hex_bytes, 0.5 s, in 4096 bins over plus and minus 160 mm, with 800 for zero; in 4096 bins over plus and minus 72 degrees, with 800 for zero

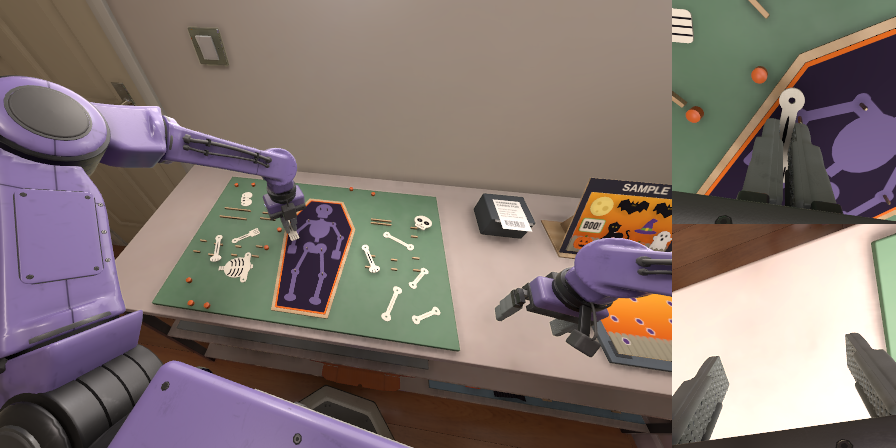R 390 511 172, 0 100 0, -96 0 28, 94. L -131 549 448, 0 100 0, 90 0 43, 10. Base. Head 16 50. Camera 1409, 0 77 64, 100 0 0

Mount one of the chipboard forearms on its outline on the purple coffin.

80080080080080080000073F81487E7F9803A6AFF6800800800800800
